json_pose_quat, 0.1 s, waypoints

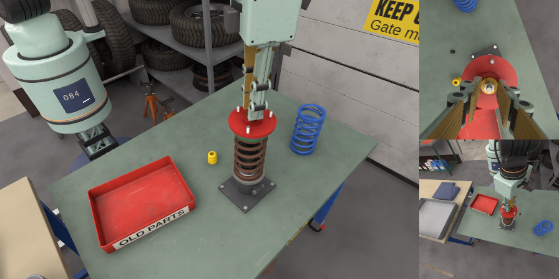R 860 236 325, -1 0 -100, 85 -52 -1, 30. Camera 1141 -110 665, -56 43 -71, 66 75 -6
{"arm": {"position": [0.860, 0.236, 0.325], "rotation": [0.002, -0.872, -0.489, 0.003], "gripper": 0.030}}

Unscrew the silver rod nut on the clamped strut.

{"arm": {"position": [0.860, 0.237, 0.325], "rotation": [0.000, -0.872, -0.489, 0.001]}}
